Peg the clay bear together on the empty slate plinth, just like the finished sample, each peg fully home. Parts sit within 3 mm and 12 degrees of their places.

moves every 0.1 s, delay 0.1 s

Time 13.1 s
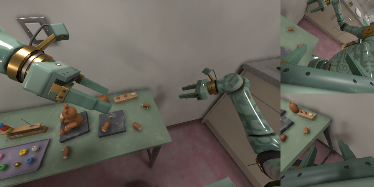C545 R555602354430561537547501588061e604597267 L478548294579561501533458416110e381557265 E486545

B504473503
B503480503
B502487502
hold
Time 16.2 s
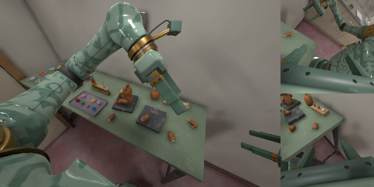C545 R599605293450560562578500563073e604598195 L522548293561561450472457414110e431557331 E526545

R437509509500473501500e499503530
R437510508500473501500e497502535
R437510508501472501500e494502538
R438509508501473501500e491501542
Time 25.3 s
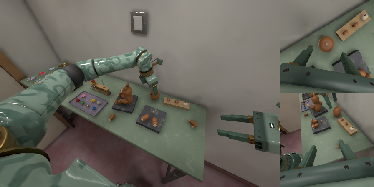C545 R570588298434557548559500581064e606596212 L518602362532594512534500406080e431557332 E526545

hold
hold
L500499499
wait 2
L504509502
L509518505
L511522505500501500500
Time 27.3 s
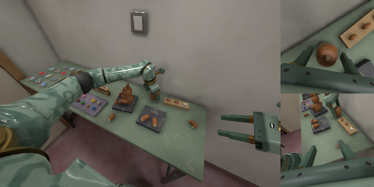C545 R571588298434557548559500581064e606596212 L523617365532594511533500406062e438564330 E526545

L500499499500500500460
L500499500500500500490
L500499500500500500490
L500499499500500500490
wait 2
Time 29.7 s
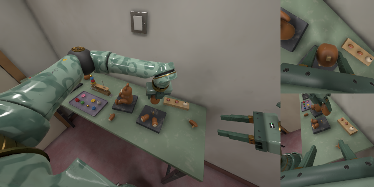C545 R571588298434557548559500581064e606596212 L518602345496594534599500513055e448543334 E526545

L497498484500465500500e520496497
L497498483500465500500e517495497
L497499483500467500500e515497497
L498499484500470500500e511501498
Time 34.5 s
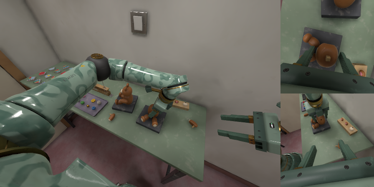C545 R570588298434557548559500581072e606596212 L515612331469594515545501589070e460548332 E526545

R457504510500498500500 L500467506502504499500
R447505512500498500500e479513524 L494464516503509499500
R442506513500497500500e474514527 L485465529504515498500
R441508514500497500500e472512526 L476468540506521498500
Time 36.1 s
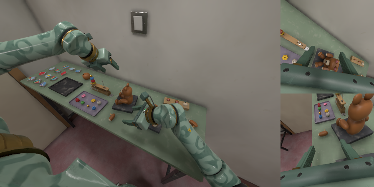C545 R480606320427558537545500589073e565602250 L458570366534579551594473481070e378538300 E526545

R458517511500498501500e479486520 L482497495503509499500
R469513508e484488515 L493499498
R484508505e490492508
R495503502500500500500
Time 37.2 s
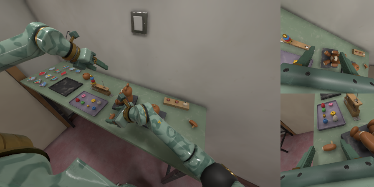C545 R460614325426557534542500591073e554596259 L449568364542576549590472466070e372541290 E526545

hold
hold
R497509501e499499502
R494518503e497498503
R493520504
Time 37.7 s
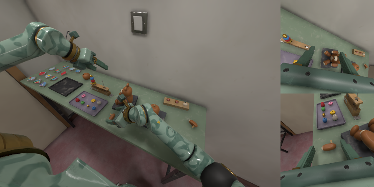C545 R459617326426557534542500591073e554596259 L449568364542576549590472466070e372541290 E526545

R495516503
R497509501
hold
hold
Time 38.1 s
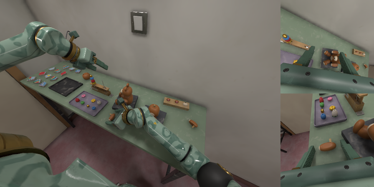C545 R457622327426557534542500591073e551596259 L449568364542576549590472466070e372541290 E526545

R500500500500499500460
R500500500500499500460
R500499500500500500460
R500499499500500500490
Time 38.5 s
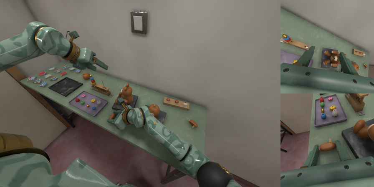C545 R457622327425557534541500591046e551596259 L449568364542576549590472466070e372541290 E526545

R500499499500500500490
R501500500500500500490
hold
hold
hold
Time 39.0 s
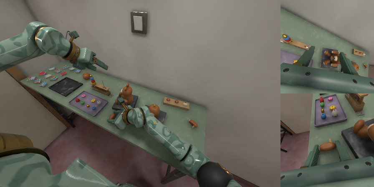C545 R457622327425557534541500591046e551596259 L449568364542576549590472466070e372541290 E526545

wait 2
R501484499
R504468499
R512457498
R521452497
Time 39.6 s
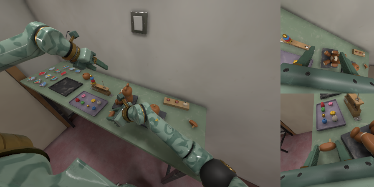C545 R458614327425557534541500591046e553594261 L449568364542576549590472466070e372541290 E526545

R530449496500500500500
R537450496
R546460495500500500500
R554470494e543492492
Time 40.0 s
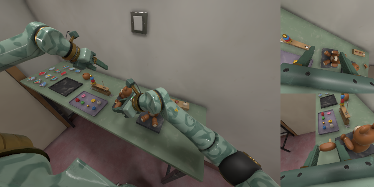C545 R472593325426557534542500591046e566587265 L449568364542576549590472466070e372541290 E526545

R559483493500501500500
R562493493
R562501493
R562509493500500500500
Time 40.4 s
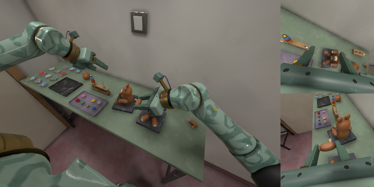C545 R497587323426557536543500590046e584584260 L449568364542576549590472466070e372541290 E526545

R559520494
R553529495
R543535496500501500500
R531535498
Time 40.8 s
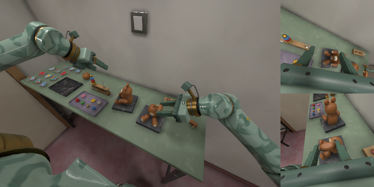C545 R521597321426557536543500590046e599586246 L449568364542576549590472466070e372541290 E526545

R515530501
R503522503
R498511502
hold
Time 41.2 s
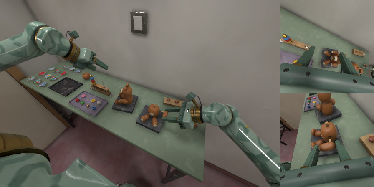C545 R526608321426557536544500590046e601589239 L449568364542576549590472466070e372541290 E526545

R500500500
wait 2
R498499500
R496499501500499500500
R495499502
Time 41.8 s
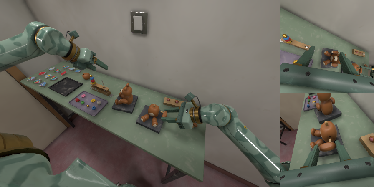C545 R525608322426557536544500590046e600590240 L449568364542576549590472466070e372541290 E526545

R495500503
R495500502
R495499502
R495499502
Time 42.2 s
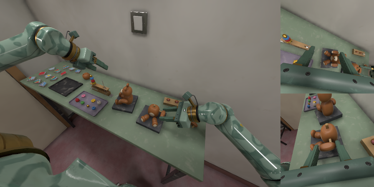C545 R523608323426557536543500590046e599590241 L449568364542576549590472466070e372541290 E526545

R495500502
R495500502
R495500502
R496499501
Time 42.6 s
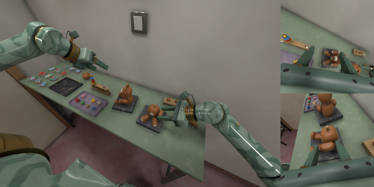C545 R521608324426557536543500590046e598590242 L449568364542576549590472466070e372541290 E526545

hold
hold
hold
R500500499500500500517
hold
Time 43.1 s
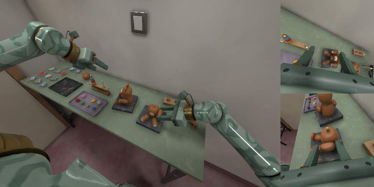C545 R520608324426557536543500590046e597590243 L449568364542576549590472466070e372541290 E526545

R500500500
hold
R500497499e498502500
R504489497
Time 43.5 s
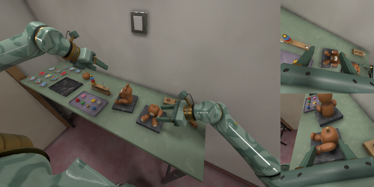C545 R521608324426557536543500590063e597590243 L449568364542576549590472466070e372541290 E526545

R507481496
R508473496
R506470496
R503473497
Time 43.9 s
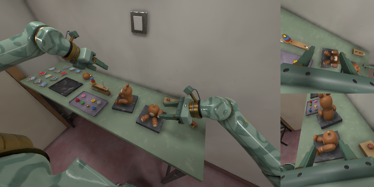C545 R523600323426557536544500590063e600588243 L449568364542576549590472466070e372541290 E526545

R501479499
R500487500
hold
hold
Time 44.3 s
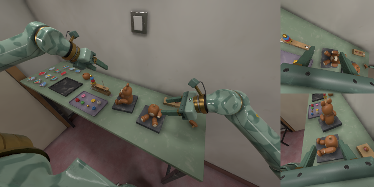C545 R524592322426558536543500590063e602584245 L449568364542576549590472466070e372541290 E526545

hold
B500503497
B498511489
B497521477
B496531467
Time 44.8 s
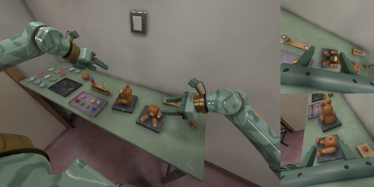C545 R524592322426557536543500590063e601584245 L449568364542576549590472466070e371541290 E526545

B495539459
B494543456
B494543455
B495538460
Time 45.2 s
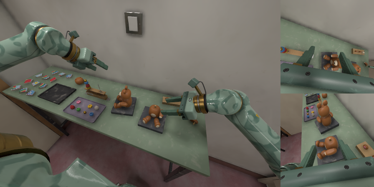C545 R524592322426557536543500590063e602584245 L449568364542576549590472466070e372541290 E526545

B496532467
B497522477
B498511488
hold
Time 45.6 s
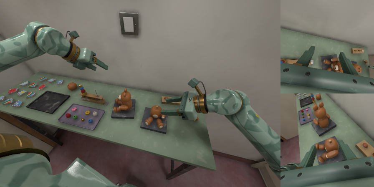C545 R524592322426558536543500590063e602584245 L449568364542576549590472466070e372541290 E526545

hold
hold
hold
hold
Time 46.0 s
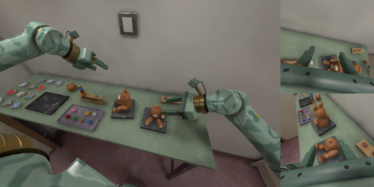C545 R524592322426557536543500590063e602584245 L449568364542576549590472466070e372541290 E526545

hold
R500491499500500500510
R499482499
R499479499
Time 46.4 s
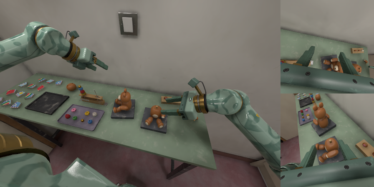C545 R524591322426557536543500590072e602583245 L449568364542576549590472466070e372541290 E526545

R499483499
R499490499
R500496499
hold
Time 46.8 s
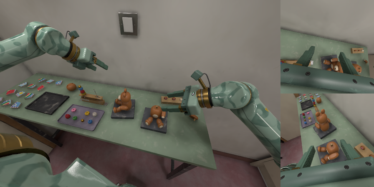C545 R524584322426558536543500590073e603580248 L449568364542576549590472466070e372541290 E526545

hold
hold
R500502500498501500500
R502506500494504498500
R506511501489508496500
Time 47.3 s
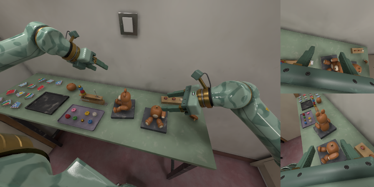C545 R524585322427558535544501590073e603580248 L449568364542576549590472466070e372541290 E526545

R510516502484513494500e503488506
R516521503480519493500e505483508
R523524504477525491500e505479509
R530525505476532489500e505477510
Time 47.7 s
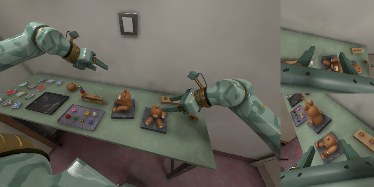C545 R528591323438571534560515578073e604575250 L449568364542576549590472466070e372541290 E526545

R536522506478537488500e504474510
R542519506481541487500e505473509
R546514505485543488500e504473508
R548509505489543488500e504474507
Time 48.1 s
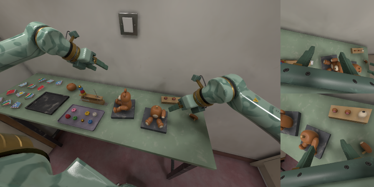C545 R543601326470590532593521531073e606565254 L449568364542576549590472466070e372541290 E526545

R547503505494541489500e503475506
R543500504498537490500e502478504
R536497502501531491500e502482503
R528496501501524493500e501487502
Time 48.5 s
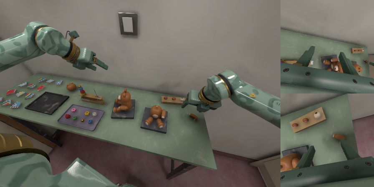C545 R563604328504595530595506471073e607555256 L449568364542576549590472466070e372541290 E526545

R518497500501515496500e500492502
R507498500501506498500e500495501
R501500499
R500499500500500500500
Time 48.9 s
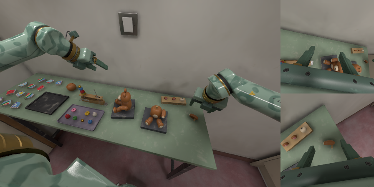C545 R571603329518594529586500448073e608551257 L449568364542576549590472466070e372541290 E526545

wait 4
R499500499
hold
R499499499
hold
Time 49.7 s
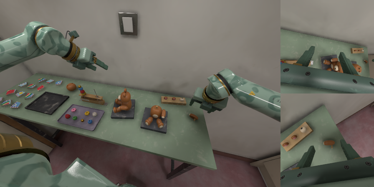C545 R571603329518594529586500448073e608551257 L449568364542576549590472466070e372541290 E526545

hold
R500513500e500501500
R500526500e499506500
R500531499e498511499
R500530499e498509500
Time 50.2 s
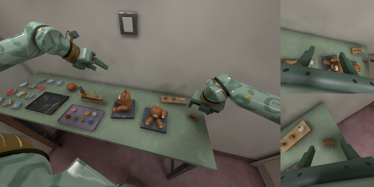C545 R571608329518594529586500448073e608552257 L449568364542576549590472466070e372541290 E526545

R500525499e498507500
R501519501
R501516502
R501515501
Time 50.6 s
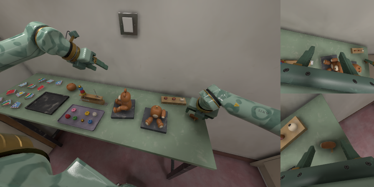C545 R571619329518594529586500448073e607555257 L449568364542576549590472466070e372541290 E526545

R501509500
hold
hold
hold
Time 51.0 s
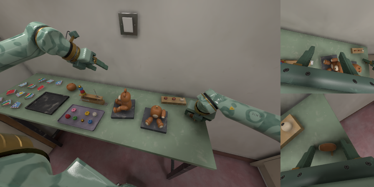C545 R571624329518594529586500449073e606558257 L449568364542576549590472466070e372541290 E526545

R500499500500500500460
R500499500500500500460
R500499500500500500460
R500499500500500500490
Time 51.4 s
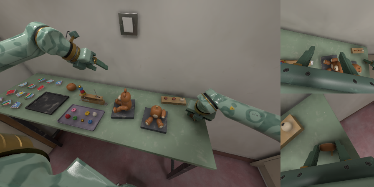C545 R571623329518594529586500449046e606558257 L449568364542576549590472466070e372541290 E526545

R500499499500500500490
R500499499500500500490
hold
R500500500
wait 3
R498485499500499500500
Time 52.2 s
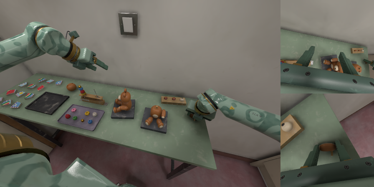C545 R571623329518594529586500449046e606558257 L449568364542576549590472466070e372541290 E526545

R495470500500497500500
R488458500500492500500
R479454501500485500500
R471451502500479500500
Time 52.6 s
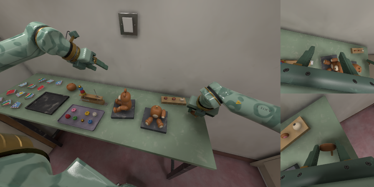C545 R569613329516594530588500453046e607552258 L449568364542576549590472466070e372541290 E526545

R465452502500475500500
R461461501500471500500
R459471501501467500500
R458482501501466500500
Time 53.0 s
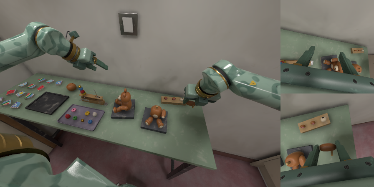C545 R555594330505594534599500488046e605541261 L449568364542576549590472466070e372541290 E526545

R458488501500466501500
R460493501500467500500
R460497500500467500500
R460500500500466500500
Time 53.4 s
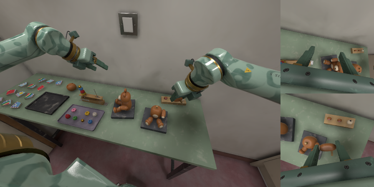C545 R537588330488594532593500537046e599538265 L449568364542576549590472466070e372541290 E526545

R460503499500466501500
R460507499501467501500
R460511499501467501500
R459519499500466500500
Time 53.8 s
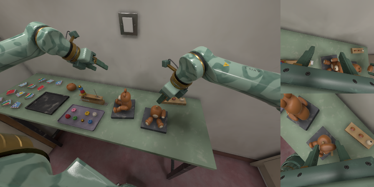C545 R518590330472594521560500580046e588541273 L449568364542576549590472466070e372541290 E526545

R460526499500467500500
R465531499501472500500
R474532498501478501500
R488527497501486500500
